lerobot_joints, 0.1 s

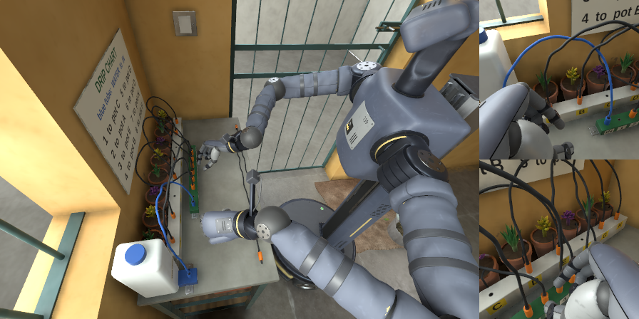R joints 73 6 -88 87 22 -85 135, 618 94 130, 40 44 -81, 77 -64 4, 9, tips 15 30 124, 15 65 125, 6 43 74, -10 40 66, -22 39 60. L joints 102 85 -109 120 64 -41 79, 521 317 190, 19 -50 -85, -94 -35 -1, 9, tips 15 -30 125, 15 -64 126, 6 -43 74, -10 -40 66, -22 -39 60. Torso joints 655. Base. Camera 445 585 751, 5 -66 -75, -99 -14 6
{"right_j1.pos": 73.3, "right_j2.pos": 5.6, "right_j3.pos": -87.8, "right_j4.pos": 87.3, "right_j5.pos": 21.9, "right_j6.pos": -85.1, "right_j7.pos": 135.1, "right_grip.pos": 9, "right_thumb_x.pos": 15.2, "right_thumb_y.pos": 30.3, "right_thumb_z.pos": 124.1, "right_index_x.pos": 15.1, "right_index_y.pos": 65.4, "right_index_z.pos": 125.3, "right_middle_x.pos": 5.9, "right_middle_y.pos": 43.1, "right_middle_z.pos": 73.8, "right_ring_x.pos": -9.8, "right_ring_y.pos": 40.2, "right_ring_z.pos": 65.9, "right_little_x.pos": -21.7, "right_little_y.pos": 39.1, "right_little_z.pos": 59.6, "left_j1.pos": 102.3, "left_j2.pos": 84.8, "left_j3.pos": -108.6, "left_j4.pos": 120.3, "left_j5.pos": 64.0, "left_j6.pos": -40.5, "left_j7.pos": 78.6, "left_grip.pos": 9, "left_thumb_x.pos": 14.8, "left_thumb_y.pos": -30.1, "left_thumb_z.pos": 124.7, "left_index_x.pos": 15.0, "left_index_y.pos": -64.0, "left_index_z.pos": 125.7, "left_middle_x.pos": 6.5, "left_middle_y.pos": -43.4, "left_middle_z.pos": 74.1, "left_ring_x.pos": -9.8, "left_ring_y.pos": -40.0, "left_ring_z.pos": 65.8, "left_little_x.pos": -21.5, "left_little_y.pos": -38.8, "left_little_z.pos": 59.6, "t1.pos": 655.5, "forward.pos": 0.0, "left.pos": 0.0, "turn_left.pos": 0.0}

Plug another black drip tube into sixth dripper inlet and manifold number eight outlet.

{"right_j1.pos": 77.4, "right_j2.pos": 9.2, "right_j3.pos": -87.3, "right_j4.pos": 93.4, "right_j5.pos": 27.6, "right_j6.pos": -90.1, "right_j7.pos": 126.2, "right_grip.pos": 9, "right_thumb_x.pos": 15.5, "right_thumb_y.pos": 29.5, "right_thumb_z.pos": 124.5, "right_index_x.pos": 15.0, "right_index_y.pos": 63.7, "right_index_z.pos": 125.3, "right_middle_x.pos": 5.8, "right_middle_y.pos": 43.2, "right_middle_z.pos": 73.9, "right_ring_x.pos": -9.8, "right_ring_y.pos": 40.2, "right_ring_z.pos": 65.7, "right_little_x.pos": -21.4, "right_little_y.pos": 39.5, "right_little_z.pos": 59.5, "left_j1.pos": 103.2, "left_j2.pos": 85.3, "left_j3.pos": -107.5, "left_j4.pos": 125.5, "left_j5.pos": 60.0, "left_j6.pos": -50.7, "left_j7.pos": 79.5, "left_grip.pos": 9, "left_thumb_x.pos": 14.9, "left_thumb_y.pos": -30.1, "left_thumb_z.pos": 124.6, "left_index_x.pos": 14.6, "left_index_y.pos": -64.0, "left_index_z.pos": 125.7, "left_middle_x.pos": 6.4, "left_middle_y.pos": -43.9, "left_middle_z.pos": 73.8, "left_ring_x.pos": -9.9, "left_ring_y.pos": -39.9, "left_ring_z.pos": 65.8, "left_little_x.pos": -21.3, "left_little_y.pos": -38.8, "left_little_z.pos": 59.6, "t1.pos": 655.4, "forward.pos": 0.1, "left.pos": 0.0, "turn_left.pos": 0.0}
